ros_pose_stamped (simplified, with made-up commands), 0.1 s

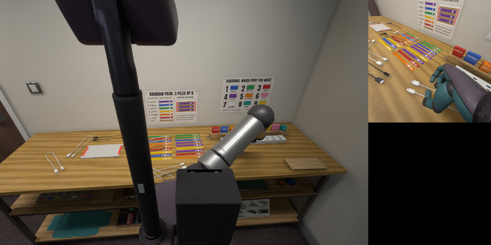R 512 -232 76, -23 44 -87, 88 47 0, 11, tips 17 29 106, 17 66 107, 6 44 74, -9 40 66, -21 39 59. Base. Camera -348 49 823, 85 0 -52, 0 -100 0
pose: {position: {x: 0.5116, y: -0.2317, z: 0.0758}, orientation: {x: -0.500, y: -0.827, z: -0.132, w: 0.221}}
gripper: {position: 0.0112}
thumb: {thumb_x: 0.0174, thumb_y: 0.0286, thumb_z: 0.1063}
index: {index_x: 0.0174, index_y: 0.0659, index_z: 0.1074}
middle: {middle_x: 0.0064, middle_y: 0.0437, middle_z: 0.0744}
ring: {ring_x: -0.0094, ring_y: 0.0404, ring_z: 0.0659}
little: {little_x: -0.0213, little_y: 0.0395, little_z: 0.0594}
base: {forward: 0.0000, left: 0.0000, turn_left: 0.000}

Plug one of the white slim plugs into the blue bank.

pose: {position: {x: 0.5111, y: -0.2312, z: 0.0736}, orientation: {x: -0.497, y: -0.828, z: -0.134, w: 0.222}}
gripper: {position: 0.0114}
index: {index_x: 0.0174, index_y: 0.0662, index_z: 0.1079}
middle: {middle_x: 0.0056, middle_y: 0.0438, middle_z: 0.0744}
ring: {ring_x: -0.0094, ring_y: 0.0404, ring_z: 0.0660}
little: {little_x: -0.0212, little_y: 0.0395, little_z: 0.0593}
base: {forward: 0.0000, left: 0.0002, turn_left: 0.000}
